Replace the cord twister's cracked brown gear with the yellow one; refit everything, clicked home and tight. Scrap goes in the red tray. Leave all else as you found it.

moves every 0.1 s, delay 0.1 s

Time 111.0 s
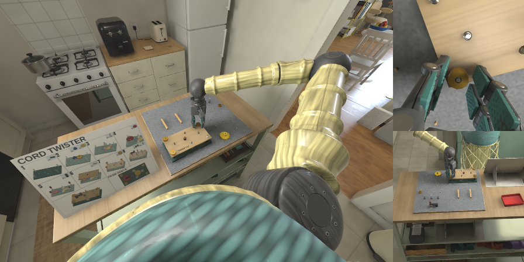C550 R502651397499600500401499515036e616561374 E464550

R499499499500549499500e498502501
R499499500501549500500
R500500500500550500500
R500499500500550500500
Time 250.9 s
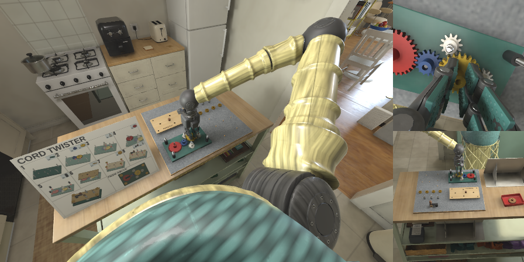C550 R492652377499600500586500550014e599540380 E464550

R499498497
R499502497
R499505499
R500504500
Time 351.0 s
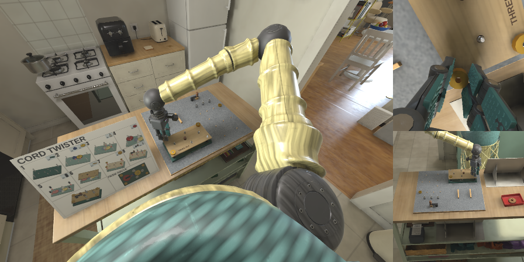C550 R457647371499600500477500403023e568547394 E464550

R500509499e497507501
R500506500e500507501
hold
hold
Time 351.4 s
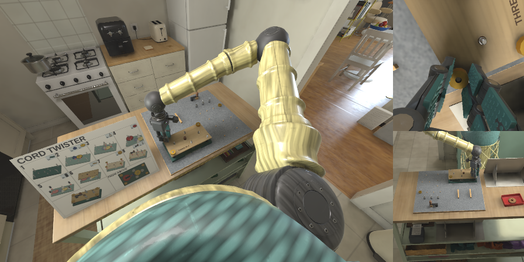C550 R457649371499600500477500403023e568549394 E464550

hold
R499502500500522500500
R499502500500543500500e497499500
R499502500500549500500e499501500
R499502500500550500500e499501500
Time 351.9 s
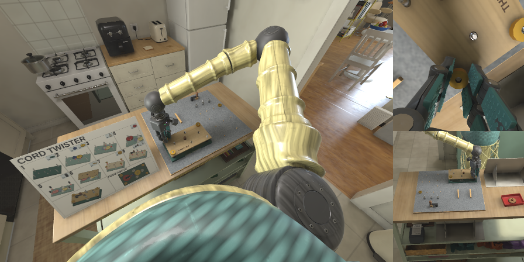C549 R457649371499600500448500415023e567548395 E464550

R499502500500550500500e500502501
R499502500500550500500
R499502500500550500500e499500500
R499502500500551500500
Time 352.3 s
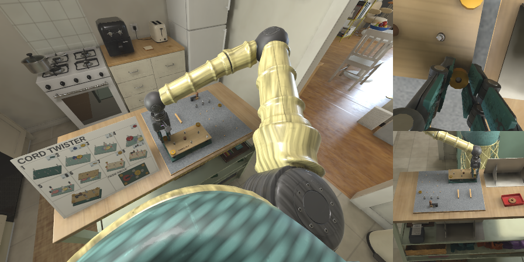C550 R457650371499600500404499473023e567549395 E464550

R499502500500551500500e502502501
R499502500500550500500
R499502500500550500500e499500500
R499502500500550500500e500501500
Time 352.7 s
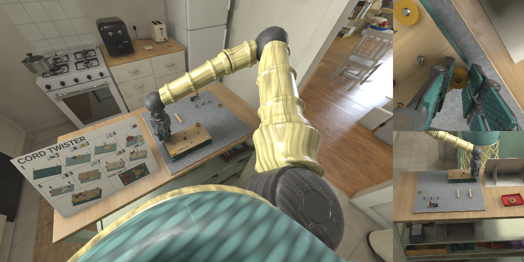C550 R457650371499600500412499547023e567548394 E464550

R499502500500550500500e500501500
R499502500500551500500e501502501
R499502500500551500500
R499502500500550500500e499499500
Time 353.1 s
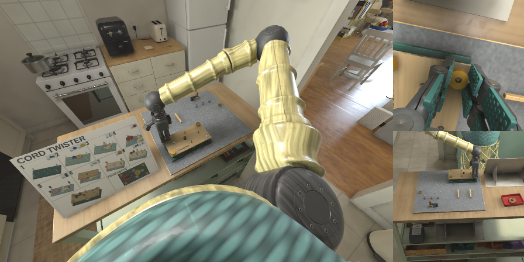C550 R457649371499600500468500595023e567548394 E464550

R499502500500550500500e500502500
R499502500500550500500
R499502500500550500500e498500500
R499502500500550500500e501504501
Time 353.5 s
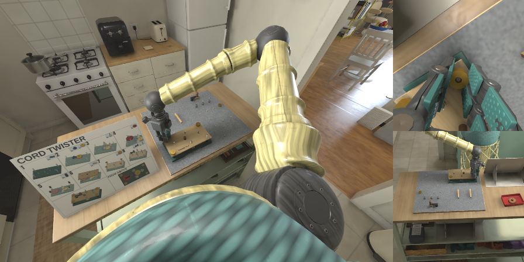C550 R457649371499600500542501591023e567548394 E464550

R499502500500551500500
R499502500500551500500e499500500
R499502500500550500500
R499502500500550500500e499501500
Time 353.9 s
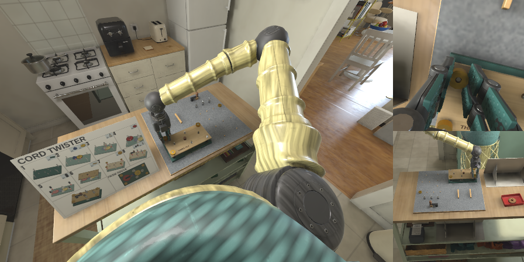C549 R457650371499600500593501537023e567548394 E464550

R499502500500550500500e500503501
R499502500500550500500
R499502500500550500500e499500500
R499502500500541500500
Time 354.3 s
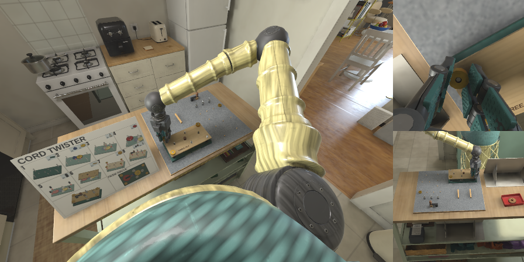C550 R457650371499600500593501463023e567548394 E464550

R499502500500521500500
R499502500500506500513
hold
hold
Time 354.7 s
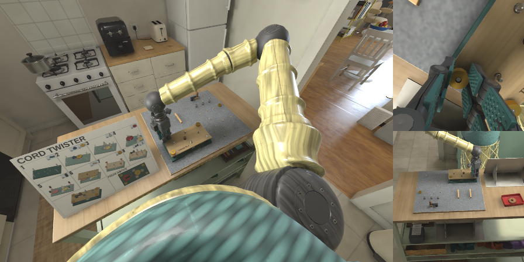C550 R457649371499600500573501432024e567547394 E464550

hold
R500499499500491500500e500501500
R500499499500471500500e500501500
R500499500500456500500e501502500
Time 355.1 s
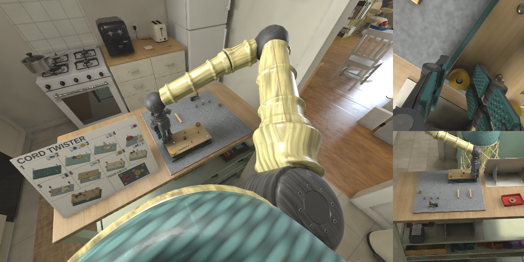C550 R457650371499600500577501436036e567548394 E464550

R500499500500451500500
R500500499500451500500e499500500
R499500499500451500500e501503501
R500500500500450500500
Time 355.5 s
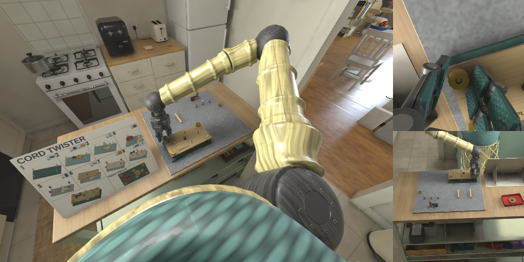C550 R457650371499600500600501501036e567548394 E464550

R500500500500450500500e500500500
R500499499500451500500
R500499499500451500500e500501500
R499499500500450500500
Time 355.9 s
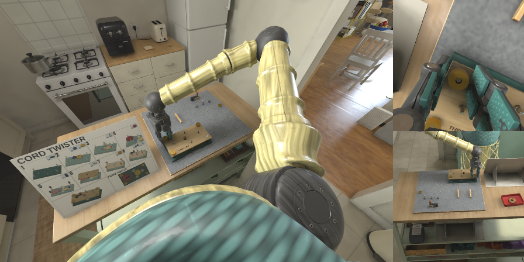C550 R457650371499600500572501569036e567548394 E464550

R499500500500450500500e499500500
R500500500500450500500e500501500
R500500499500451500500e502502501
R500499499500451500500
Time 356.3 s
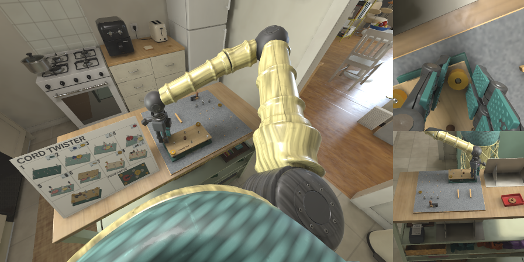C550 R457650371499600499504501600036e567548394 E464550

R500500500500450500500e500500500
R499500500500450500500
R500500500500451500500e501502500
R500499500500451501500
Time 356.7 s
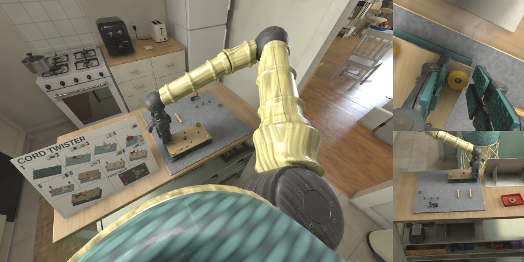C550 R457650371500600500434500575036e567548394 E464550

R500499499500451500500e500500500
R499499499500450500500
R499500499500450500500e502502501
R500500500500451500500
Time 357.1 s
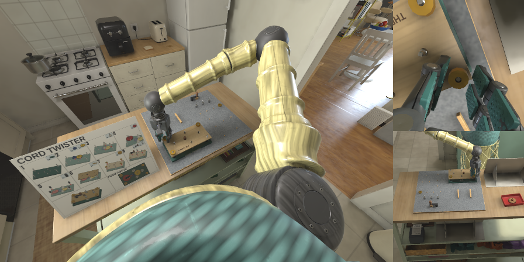C550 R457649371500600500400500509036e567548394 E464550

R500500500500451500500e501501500
R499499500500451500500
R500499499500450500500e502502500
R500499499500450500500
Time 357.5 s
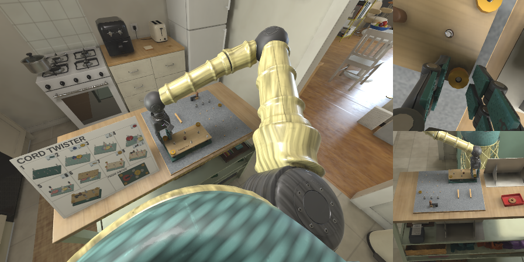C550 R457649371500600500421500439036e567548394 E464550

R500501500500452500500e500500500
R499500500500468500500
R500500499500488500500
R500499499
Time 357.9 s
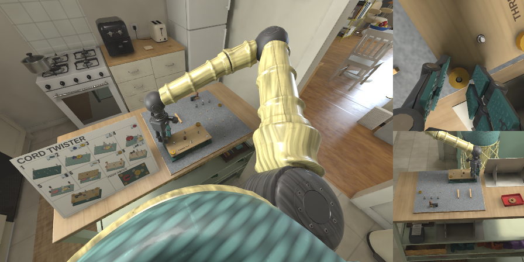C550 R457649371499600500475500403036e567548394 E464550

R500499500500500500500
hold
R499500500500500500464
hold
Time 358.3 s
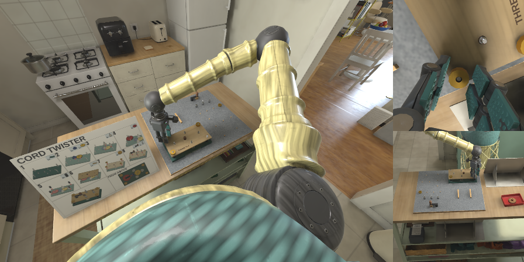C550 R457649371499600500477500403036e567548394 E464550

R500500499
hold
R499500500500502500500
R499500500500517500500e502502501
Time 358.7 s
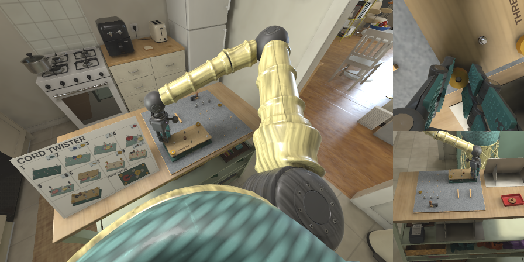C550 R457649371499600500477500403023e567548394 E464550

R499500500500537500500
R499500500500547500500e500501500
R499500500500549500500
R499500500500549500500e500500500
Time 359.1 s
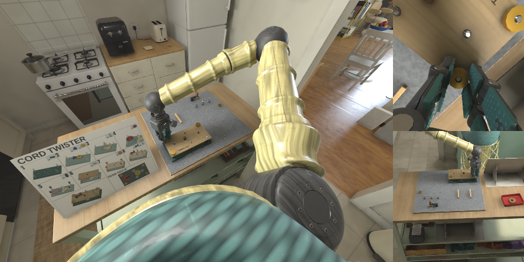C550 R457649371500600500436500423023e567549395 E464550

R499500500500550500500
R499500500500550500500e500500500
R499500500500550500500e500501500
R499500500500550500500e500501500
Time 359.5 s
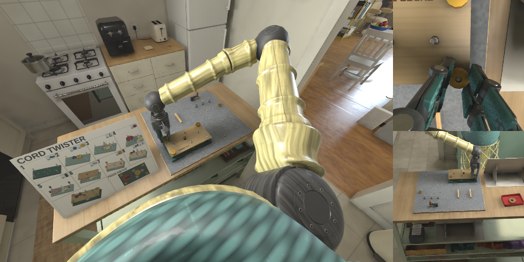C550 R457649371500600500401500489023e567548394 E464550

R499500500500549500500e500501500
R499500500501549500500
R499500500501550500500e498499500
R499500500500550500500e500502500
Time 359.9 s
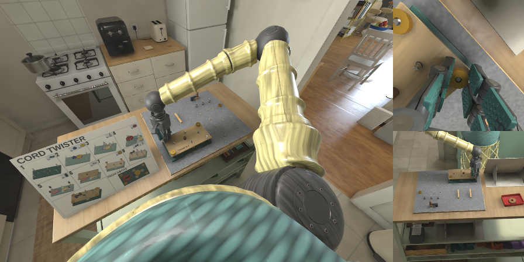C550 R457649371499600500420499560023e567548394 E464550

R499500500500549500500e500501500
R499500500500549500500e499500500
R499500500500550500500e499500500
R499500500500550500500e500501500
